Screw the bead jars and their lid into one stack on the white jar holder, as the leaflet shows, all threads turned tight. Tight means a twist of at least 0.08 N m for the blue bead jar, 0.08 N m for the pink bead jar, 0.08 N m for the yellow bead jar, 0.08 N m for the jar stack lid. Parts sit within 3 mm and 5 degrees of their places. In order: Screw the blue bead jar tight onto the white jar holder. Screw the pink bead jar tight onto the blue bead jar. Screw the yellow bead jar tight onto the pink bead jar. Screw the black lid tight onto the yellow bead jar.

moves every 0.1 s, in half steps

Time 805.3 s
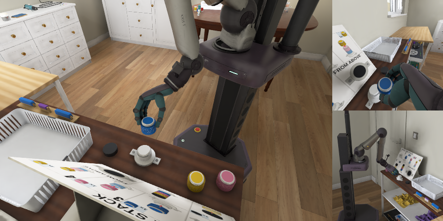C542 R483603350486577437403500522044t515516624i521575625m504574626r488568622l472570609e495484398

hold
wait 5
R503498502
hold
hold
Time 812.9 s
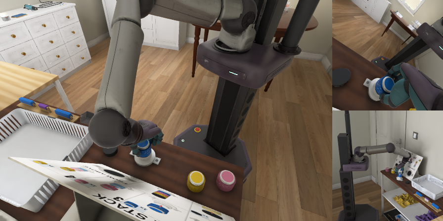C542 R480615335500600500548500588044t515517624i521576625m504575625r488571622l473573609e480522385

R500498503498628499500t501517497e475520566
R500498503498644499500
R500498503500652500500i499489498
R500498503500654500500
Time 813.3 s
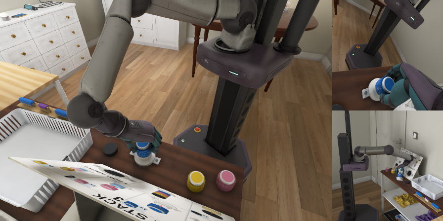C542 R480615335499600500595501531043t514517624i521576625m504575625r488569622l473571609e476524396

R502498501498656499500e490480630
R502498501498656499500
R502498501498656499500
R502498501498656499500
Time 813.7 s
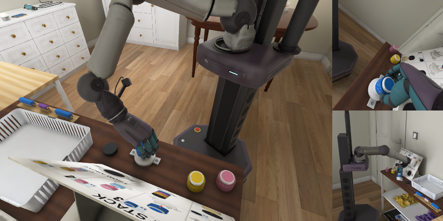C542 R480615335499600501588501452043t514517624i521576625m504575625r488569622l473571609e475519415

R502498501498656499500
R503498502497656500500
R504498501497656500500
R506500502497656500500
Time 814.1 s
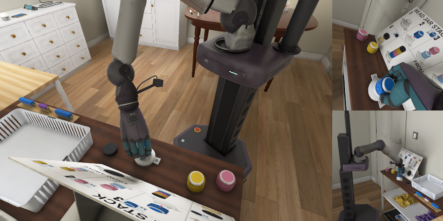C542 R480616335500600501524501403043t514516624i521575625m503574625r488569622l473571609e481505424

R506500502498656499500
R503500502499650502500t504518497
R502498504500624503500e576414347
R502498504502592504500
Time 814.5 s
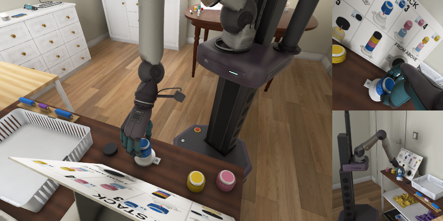C542 R480616335502600500456500410043t512516624i521575625m503575625r488569622l473571609e492487404

R502498504500566503500t507519497
R504498505500552503500
R505498504500548503500
R505498504502546501500t503518497
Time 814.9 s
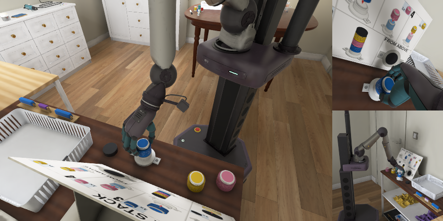C542 R480615335500600499429500430043t516517624i521576625m503575625r488569622l473571609e498483393

R504500501502558501500
R504500501502582501500
R503500500502608501500e560498400
R503498500502626501500
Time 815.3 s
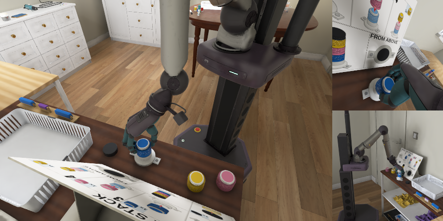C542 R480615335500600499405500470043t516517624i521576625m503575625r488569622l473571609e505482380

R502500501502636501500
R503500502500642500500
R503500502501648498500
R504500501501652498500
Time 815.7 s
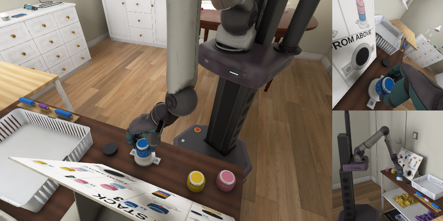C542 R480616335499600499410500543043t515516624i521575625m503574625r488569622l473571609e509486369

R504500501502654497500
R504500501501654498500
R504500501501654498500
R504500501501656498500
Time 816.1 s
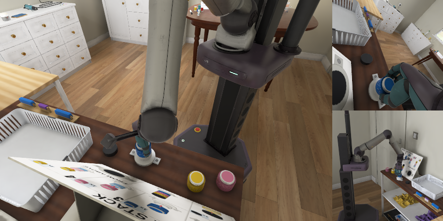C542 R480616335499600499471500596043t515516624i521575625m503574625r488569622l473571609e504495365

R503500502500656497500e438566519
R502500501500656497500t502518497e415574553
R502500501500654497500e396582592
R500500503500654497500e388590626
